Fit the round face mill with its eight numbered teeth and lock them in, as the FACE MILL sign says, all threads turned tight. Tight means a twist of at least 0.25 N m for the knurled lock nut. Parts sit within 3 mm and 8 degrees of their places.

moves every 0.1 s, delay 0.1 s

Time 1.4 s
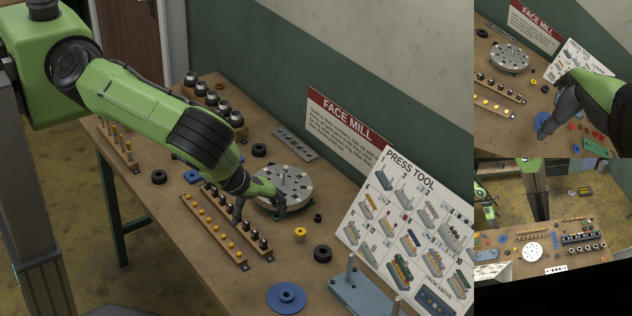C538 R516750515500600500586500550096t515488623i521606624m504606625r487607622e491648452

hold
Rm500498500
Ri498500500m500481499r500489501
Ri496500500m500456485r500458494
Ri495500500m502446462r502437467
Rm502461457r503451448
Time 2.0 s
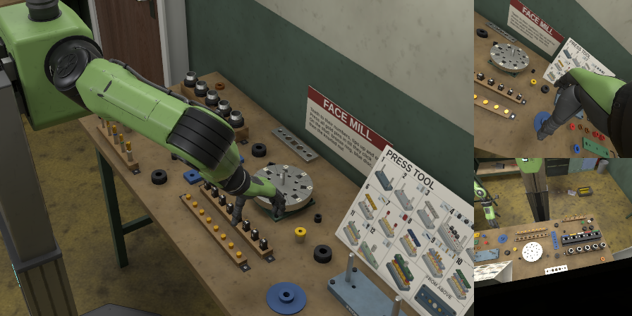C538 R516750515500600500586500550096t515488623i520606624m504593625r487598623e491648452

Ri498500500m502484470r502480459
Rr501497481
Rm500499494r500499493
Rm500500496r500500495
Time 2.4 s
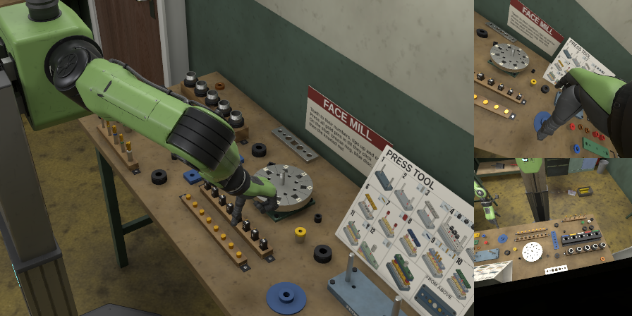C538 R516750515500600500586500550072t515488623i515605624m506544578r490540572e491648452

Rr500501496 B496500502
B486500506
B472500513
B458499519
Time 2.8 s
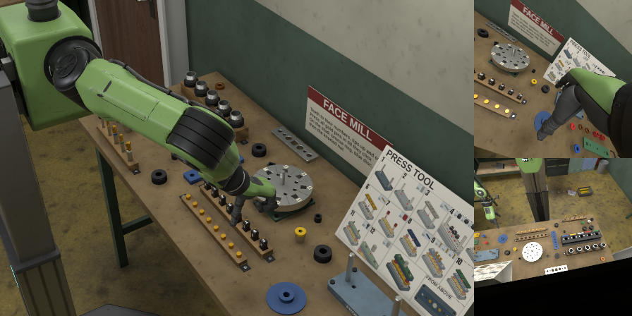C538 R515751515500600500586500551072t515488623i515606624m506544575r490540566e490648452

B448499524
R496498499 B441499525
B437498527
B437498529
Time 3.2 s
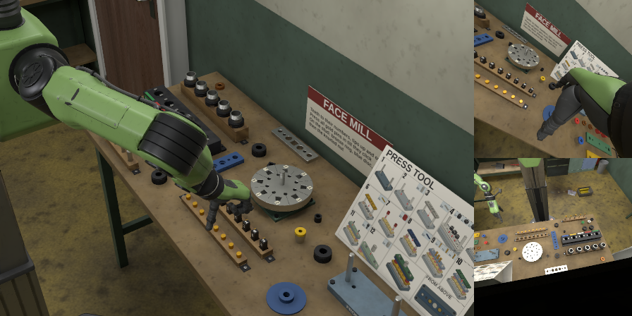C538 R498750512500600500583500556072t515488623i515606624m506544575r490540566e478648447

B440498526
B447499521
B456499518
B469499514
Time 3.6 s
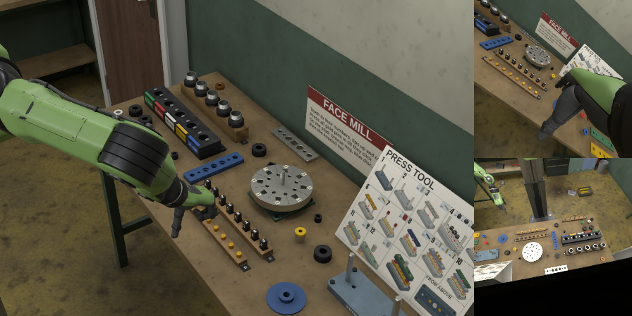C538 R479750506500600500578500563072t515488623i515606624m506544575r490540566e464648441

B483500508
R503502502 B497500505
B507500512
B513500527
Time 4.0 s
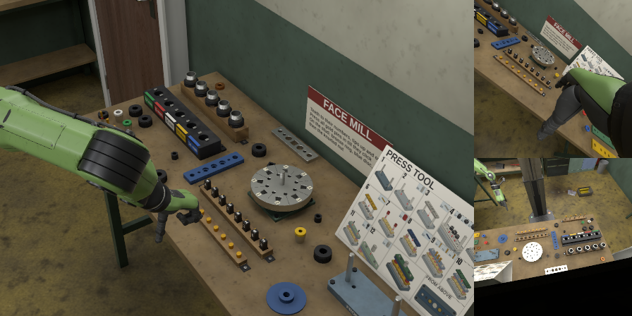C538 R472750504500600500576500565072t515488623i515606624m506544575r490540566e459648438

R502500503 B518501543
B524501556
B528502565
B531502572
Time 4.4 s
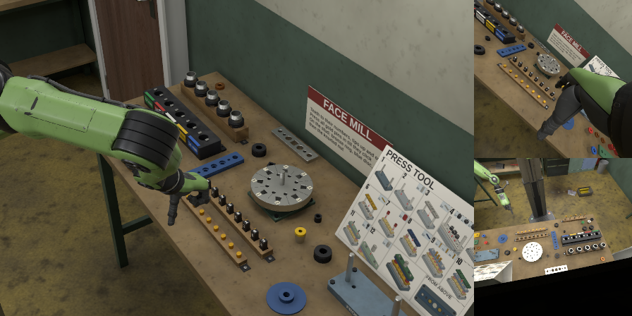C538 R477750523500600500569500573072t515488623i515606624m506544575r490540566e471648456

R500500502 B533502576
B534502576
B533502575
B530502570
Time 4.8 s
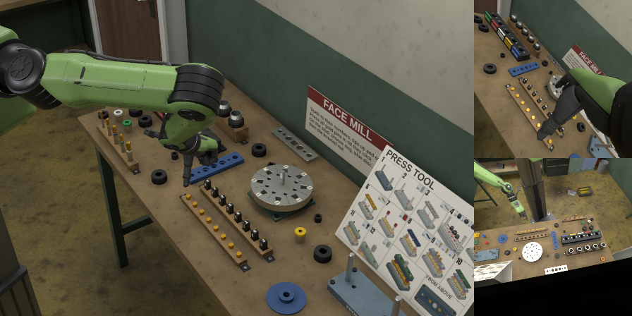C538 R481750556500600500554500584072t515488623i515606624m506544575r490540566e489648494

B527502562
B522501552
B517501538
B511501524
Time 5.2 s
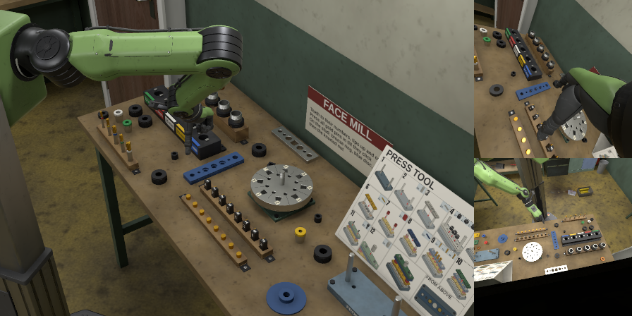C538 R476750593500600500534500594072t515488623i515606624m506544575r490540566e497648528

R500500497
R500500497
hold
hold
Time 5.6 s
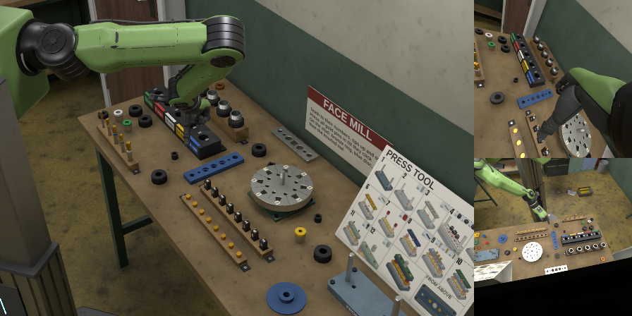C538 R474751600500600500530500595072t515488623i515606624m506544575r490540566e498648536

hold
hold
hold
hold
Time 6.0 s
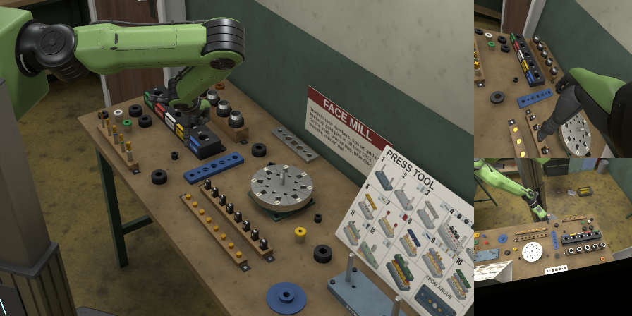C538 R475750599500600500531500595072t515488623i515606624m506544575r490540566e498648536

hold
R504503495501505501500t500508502i500492502
R508506491502512501500t500512502i500489502
R514509485503519502500t500511501i500488501
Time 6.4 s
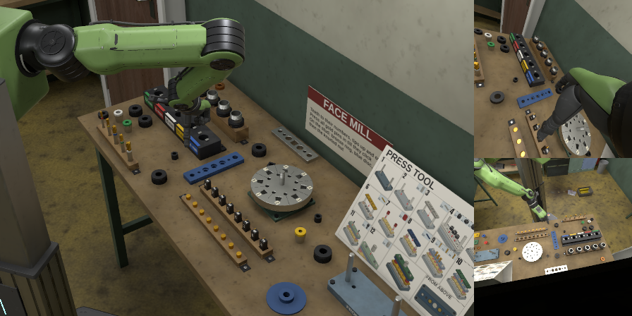C538 R475751599500600500533500594069t515490624i515603625m506544575r490540566e498649534

R519511481504525503500t500510500i500489500
R522514476504530504500t500509499i500490499
R523515473505533504500t500510500i500489500
R526516473506535503500t500511500i500488500
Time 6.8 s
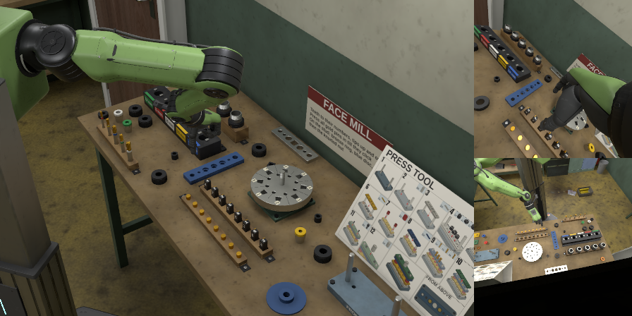C538 R482756592496600507563497578046t515505625i515587625m506544575r490540566e496659521

R528515473507535502500t500511500i500488500
R527515472507535501500t500510500i500488500
R525516472507535501500t500509500i500495500
R523517471507535501500t500505500
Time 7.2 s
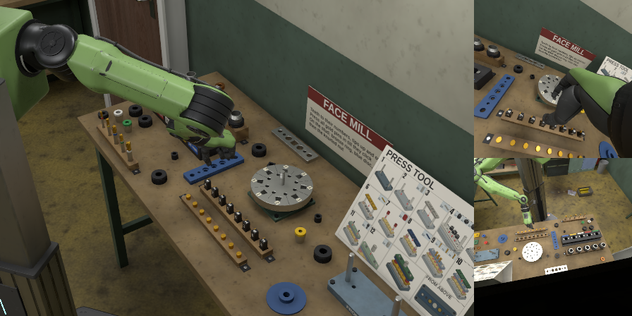C538 R494762580499598518593495536025t515518625i515572626m506544574r490540566e489673505

R522517471507535500500t501513497i502484496m500500498r500500499
R520518470506535499500t500502500i500497500m500499500r500500501
R518519470506535499500t501514497i501488497m500500499r500500499
R517519470506535498500t499498501i498507501m500500501r500500501
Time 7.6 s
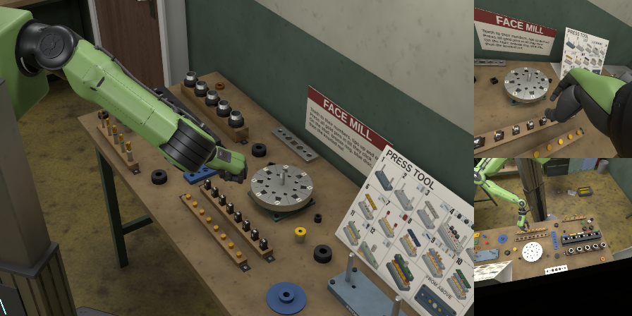C538 R503770568509596526599495485009t516528623i517561624m506543573r490540566e479688496

R517519471505535497500
R516519472504534496500
R515519473503532496500
R513517477502526496500
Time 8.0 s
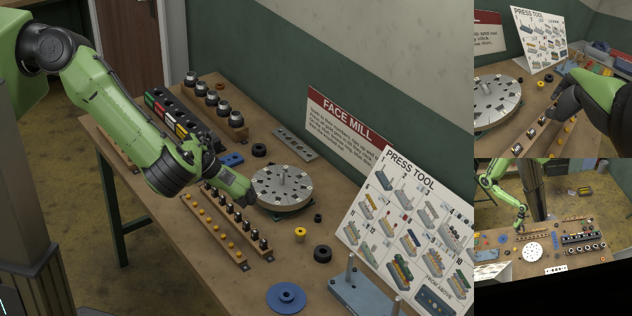C538 R510777557524594525582495443012t515528624i515567625m506544574r490540566e469702495

R509514483501519497500t500499500
R505511491500510499500
R503509496500504500500
R501506499
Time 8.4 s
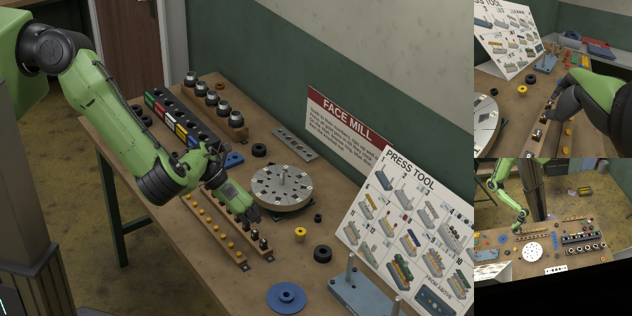C538 R515784548536592518558493418014t515526624i515568625m506544574r490540567e464709498

R500502500500500500500
hold
hold
R502509504500500502500
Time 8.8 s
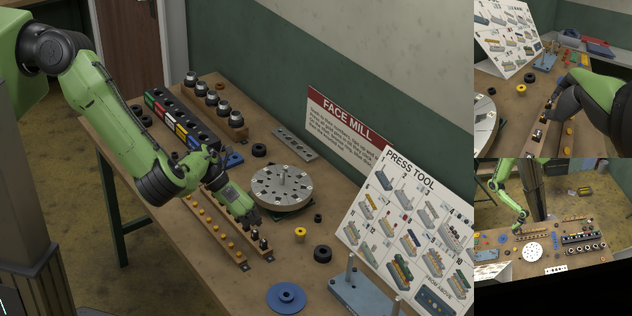C538 R516786548535592517556494417015t515526624i515568625m506544574r490540567e464710499

R503518507501501504500
R502523507502501504500
R501522503501501504500
R500520500501501503500
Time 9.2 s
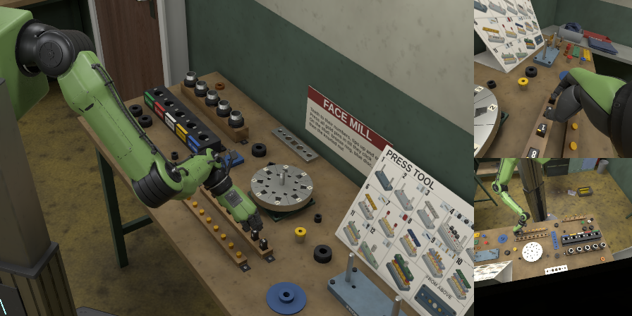C538 R516794550531593518555498417015t515526624i515568625m506544574r490540567e462715502

R500515499501501502500t500504500i500498500
R500511500501501502500t500505500i500497500
R500507500t500505500i500497500
R500504500t500504500i500497500
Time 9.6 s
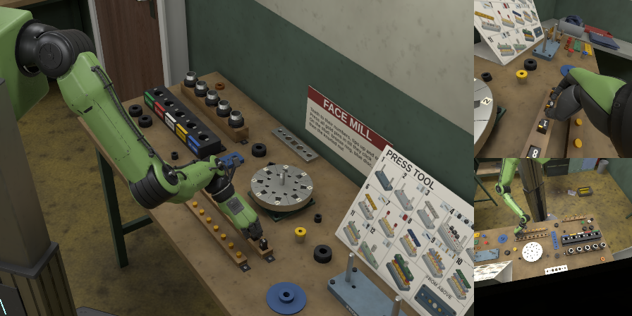C538 R516800550528594519554501416010t515530624i515566625m506543574r490540567e459718505

Rt500504500i500497500
Rt500504500i500496500
Rt500504500i500496500
Rt500499500i500496500
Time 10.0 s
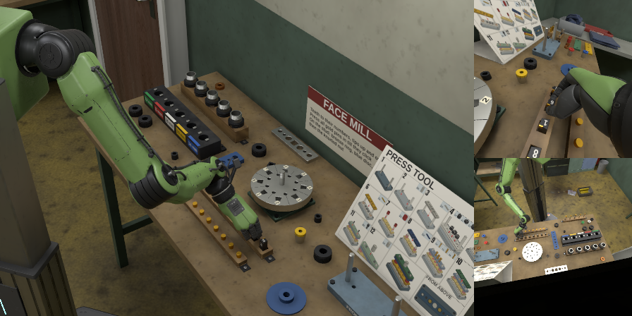C538 R516801550528594519554501416004t515534625i515563625m506543574r490540567e459719506

Rt500504499i500497499r500500499
Rt501509497i501493498m500500497r500500497
Rt501515495i502488496
Ri502488496m500500497r500500497
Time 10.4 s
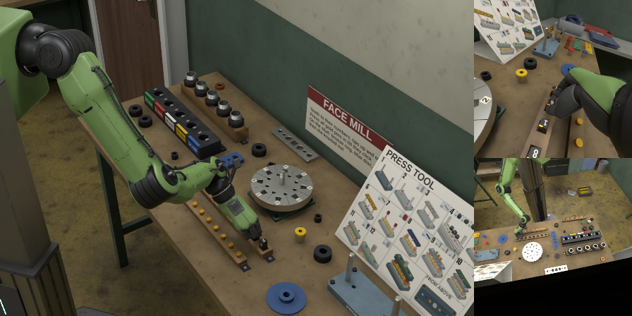C538 R516801550528594519554501416003t515535624i515561625m506544573r490540565e459719506

R500499500t501514496i502487496m500500497r500500497
R499493500499499499500m500500497r500500497
R499486501499499498500m500500497r500500497
R498477501499499497500m500500497r500500497
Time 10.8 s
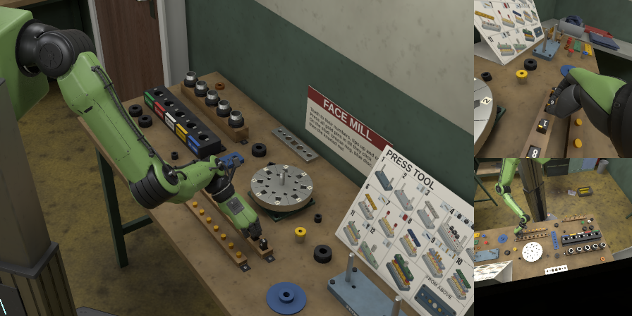C538 R516799550528594519555500416002t515536624i515561625m506544569r490540561e459718505

R499470503498498496500
R502462509496496495500m500500497r500501497
R506458518495494495500
R512462529496491497500m500500497
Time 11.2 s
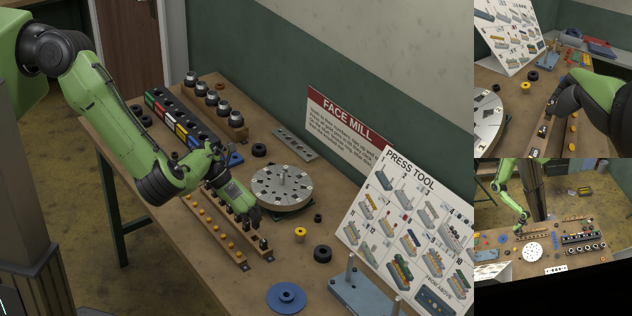C538 R517785552534593516558493419002t515536624i515561625m506544566r490541557e463713502

R519471538497489499500m500501498r500501499
R523477544498488500500
R523481546498487501500
R522484547499486502500
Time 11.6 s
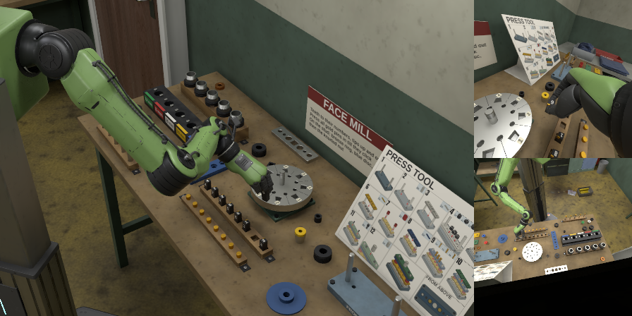C538 R525773568532593517570489430002t515536624i515561625m506545563r490542556e469712509

R521487546500485502500
R521491546501485502500
R520496545501485502500
R519499547501484503500
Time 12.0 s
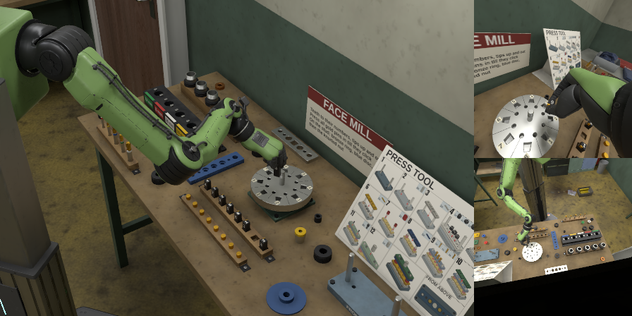C538 R534769588524594523584492446002t515536624i515561625m506545563r490542556e472715521

R518503548501483502500
R514511543501484502500
R508518535502486502500
R504521521502491502500
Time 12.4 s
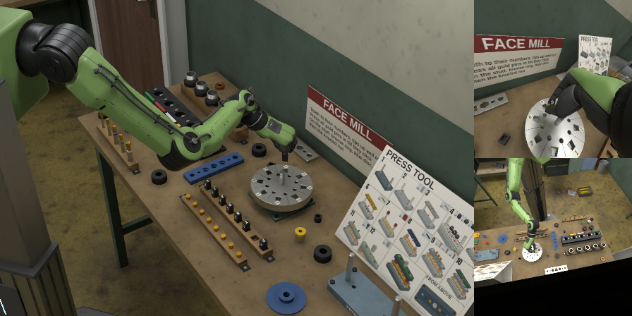C538 R540772607515595528594495467002t515536624i515561625m506545563r490542556e471718537

R502521508502495502500
R501517501
R500513499501499501500
hold
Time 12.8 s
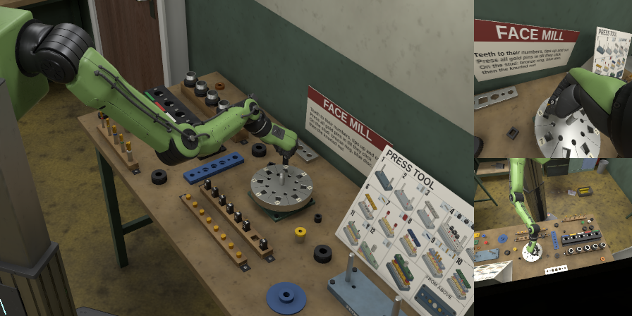C538 R541780611510594531596498473002t515536624i515561625m506545563r490542556e469720544

R500502500
hold
hold
hold
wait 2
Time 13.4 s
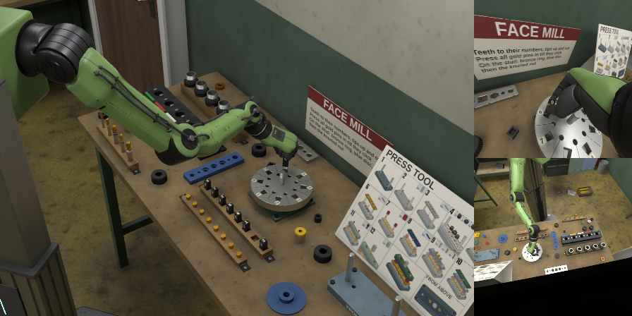C538 R541781611510594531596499474002t515536624i515561625m506545563r490542556e469720544

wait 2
R499506500501499500500
R499512499502498500500
R499512499501498500500t502513495i502486495m500500499r500501500
R500507500
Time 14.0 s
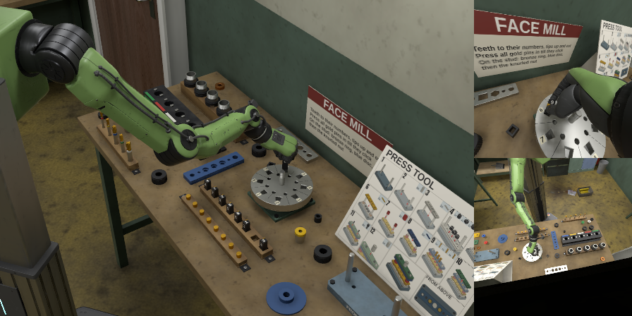C538 R541784611509594533597499475002t515536624i515561625m506545563r490542556e468721544

R500504501500499500500
R499505500
R499506500
R500506500501500500500
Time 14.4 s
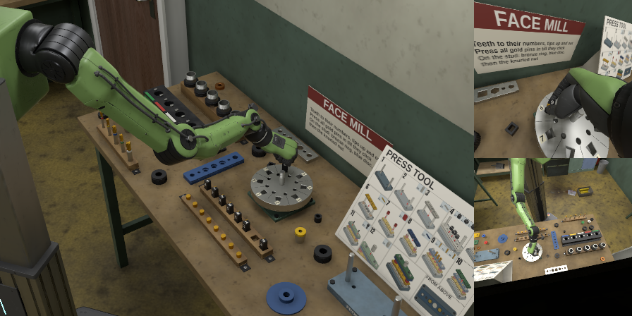C538 R541787611508594533597500477002t515536624i515561625m507545562r490543556e467721545

R500504500500500500500
hold
R499499500500500500500
hold
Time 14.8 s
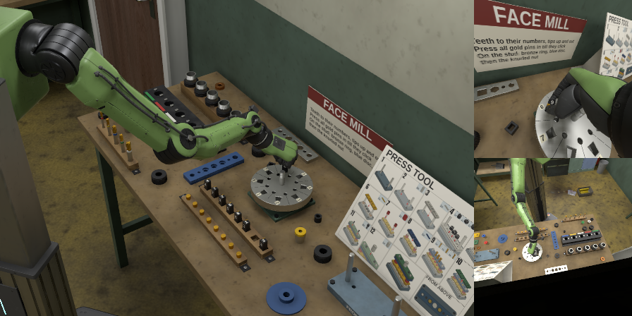C538 R541788611508594533597500477002t515536624i515561625m507545562r490543556e467721546

hold
R500503500
R500506500
R500507501500499501500
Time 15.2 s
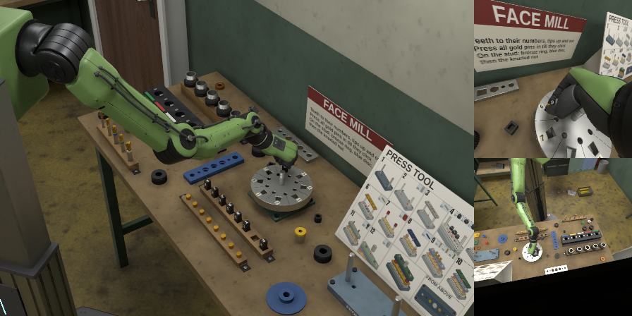C538 R541789611507594534597500477002t515536624i515561625m507545562r490543556e467721546

R500505501t502510497i502490497
R500503500t501503499i501497499
R500502500t500499500i500501500
Rt499498500i499502500
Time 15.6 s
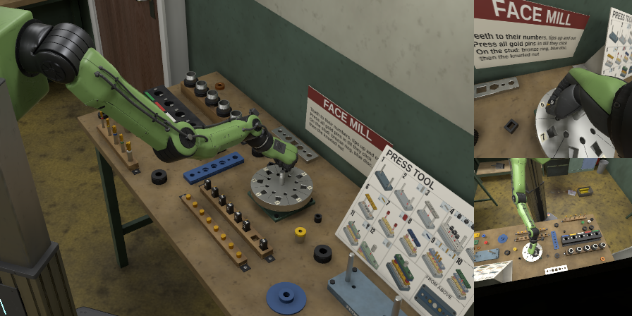C538 R541791611507594534597501478003t516535624i516562625m507545562r490543556e467721548

Rt499497500i499503500
Rt500496500i500504500
R500498500t500494500m500499505r500498504
R500494499i500502500m500499504r500499505
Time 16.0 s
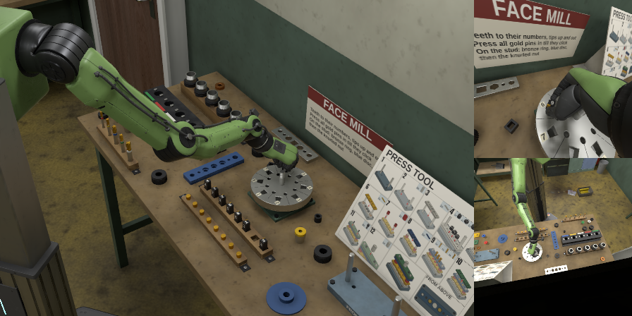C538 R541791611507594534597501478009t515531624i515566625m507545563r490543556e467721548

R499488499500500499500m500498508r500499505
R495483498498497497500m500500503r500499505
R489482497496493496500t500499500i500501500m500500502r500499505
R476489491492485495500m500500502
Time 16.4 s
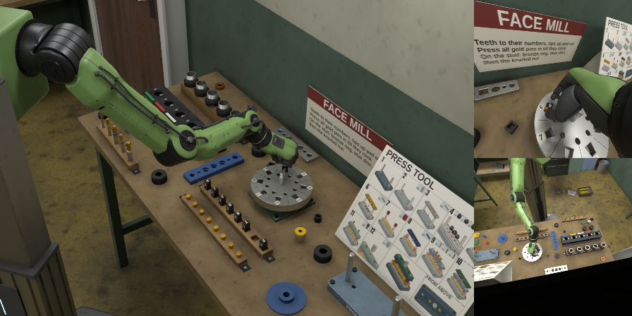C538 R540786611509594532598498480013t515527624i515567625m507543569r490541563e467721544

R464495484489479494500t500499500m500500502
R456499480489477495500m500500502
R454500479490477496500m500500502
R454501480490479497500m500500502
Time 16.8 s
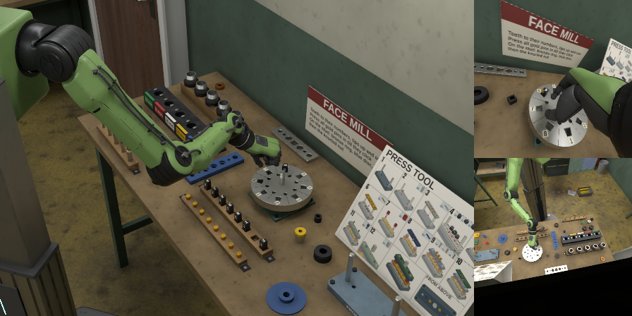C538 R525783603508598520599490510014t515526624i515568625m507543571r490541566e465722528

R455502480490480498500m500500502
R455504479490481499500m500501502
R455506478491482500500
R459509478492485501500
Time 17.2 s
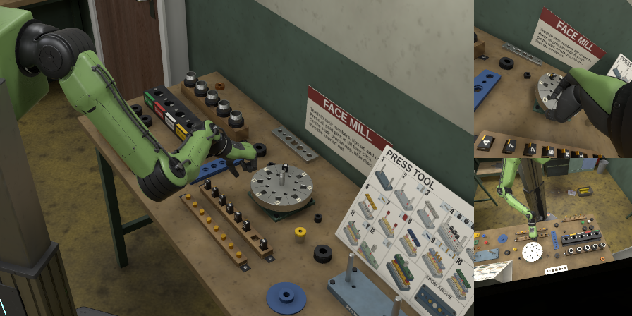C538 R507784594507599508591491540015t515526624i515568625m507543574r490541566e463719512

R465512481494488502500
R476516487496493503500
R487517493
R495516498499499502500
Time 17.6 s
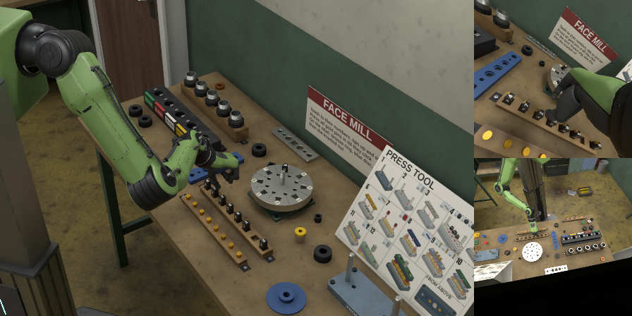C538 R495789587504600501585496553015t515526624i515568625m507544574r490541566e459718503

R498512500
R499506500
hold
R500500500
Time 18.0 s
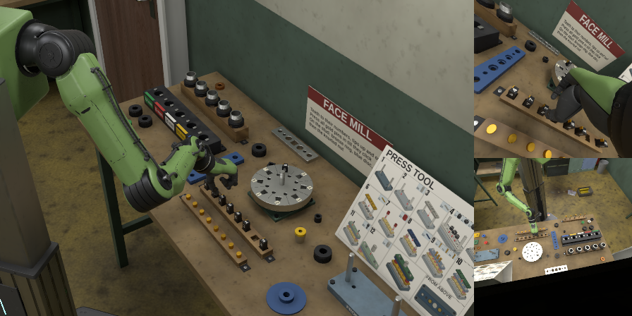C538 R494793586502600501584498554015t515526624i515568625m507544574r490541566e456720504

hold
R500501500
R500507500499501501500
R500513500
R500516500500500501500
R500515500500499501500t501503500i500496500
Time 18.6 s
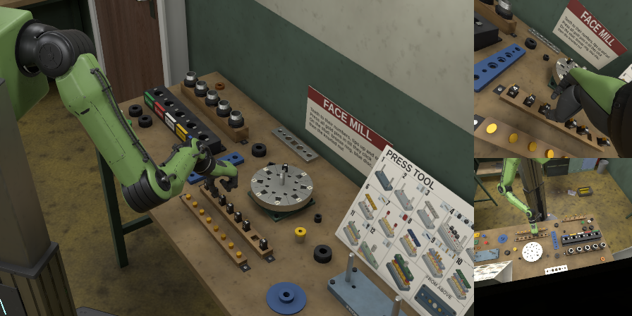C538 R494796586501600500585499553015t515526624i515568625m507544574r490541566e454722505

R500511500t500504500i500495500
R500507500t500504500i500495500
R500504500t500504500i500495500
R500501500500500500500t500503500i500495500
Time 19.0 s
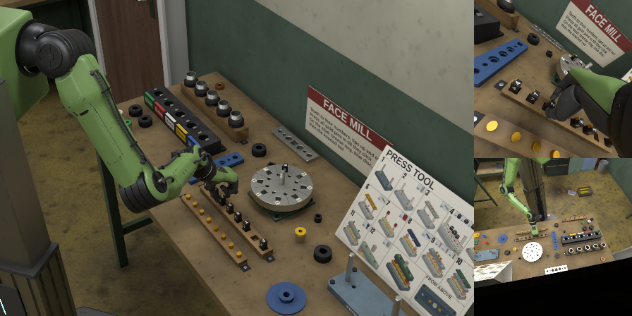C538 R494801586500600500584500554009t515530624i515564626m507544574r490541566e452724507

Rt500503500i501495500
Rt500501500i500498500
Rt501504499i501494498m500500499
Rt501510497i502490496m500500497r500500497
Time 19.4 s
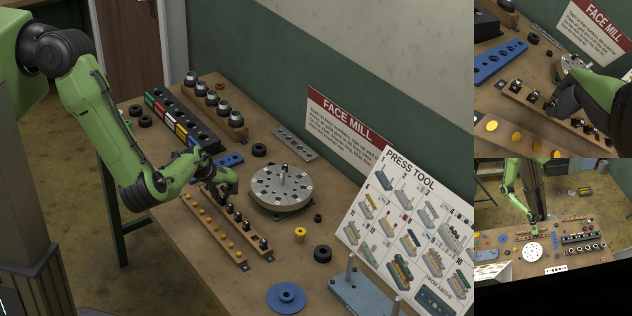C538 R494801586500600500584500554005t515531624i516560626m507544574r490541566e452724507

Rt501514496i502486495
Rm500500497r500500497
Rt501514496m500500497r500500497
R500498500m500500497
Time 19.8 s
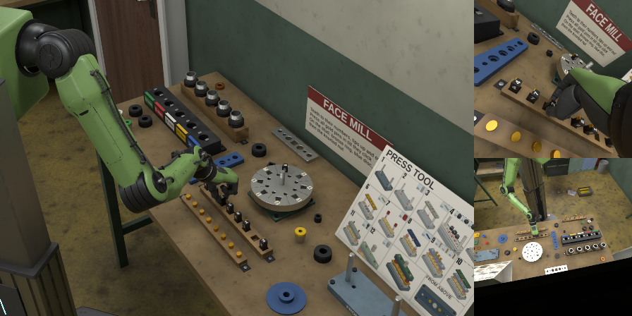C538 R494801586500600500584500554004t515532624i516558625m507544572r490541563e452724507

R500493500m500500497r500500497
R500486501500500499500
R501477501500502498500m500500497r500501497
R505471501500506498500
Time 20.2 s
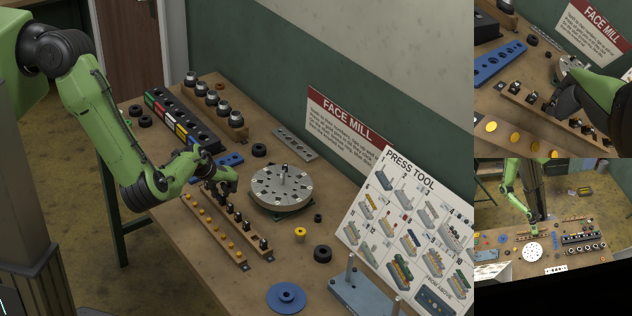C538 R494799586501600500584500554003t515533624i516559625m507544568r490541559e453723506

R516474503499517499500m500500497r500501498
R528481504498529500500
R533487505497535501500m500501498r500501499
R532489504496536501500
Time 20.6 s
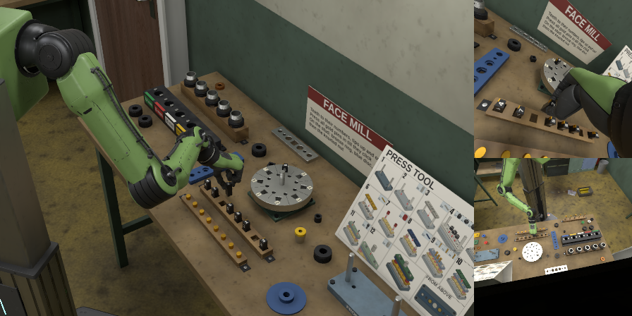C538 R500788587502600498595499533004t515533624i516559625m507544565r490542557e459721509

R530489501496536501500
R528488499497535501500
R527487498497535501500
R525487498496535501500
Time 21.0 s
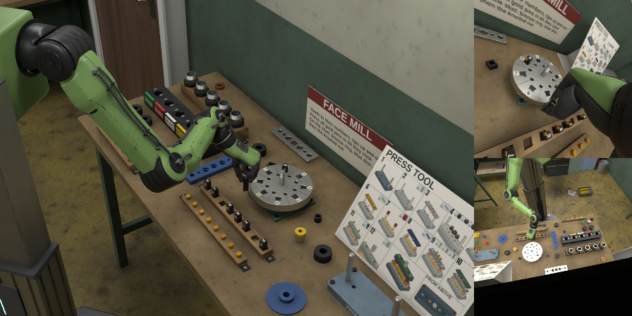C538 R513784588498600494598501481004t515533624i516559625m507545563r490543556e462724526

R522488498496535502500
R519490497496534502500
R518487495496534501500
R519483494497535499500
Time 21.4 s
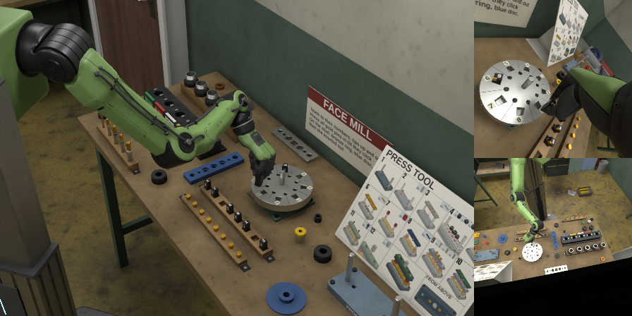C538 R522780587491599491576501435004t515533624i516559625m507545563r490543556e467721546

R518481493497536498500
R515481492497536498500
R512481491497535497500
R511480490498534496500
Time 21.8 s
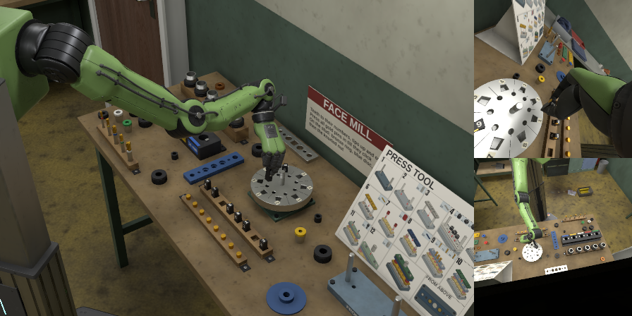C538 R529774585488599492539498408004t515533624i516559625m507545563r490543556e474711562

R508480490498532495500
R505481490498528495500
R504487491499522495500
R504494494500515495500
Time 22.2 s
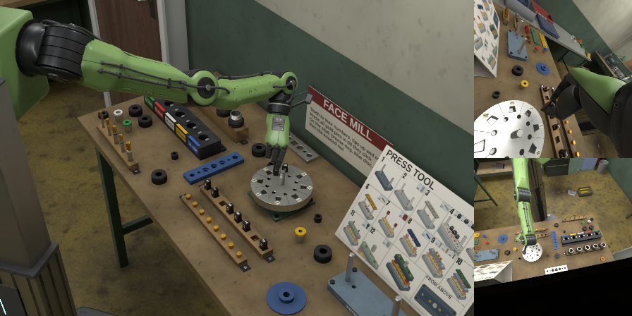C538 R533765581492600495487494401004t515533624i516559625m507545563r490543556e480696573

R502498497500507497500t502514495m500500499
R501499499
hold
hold
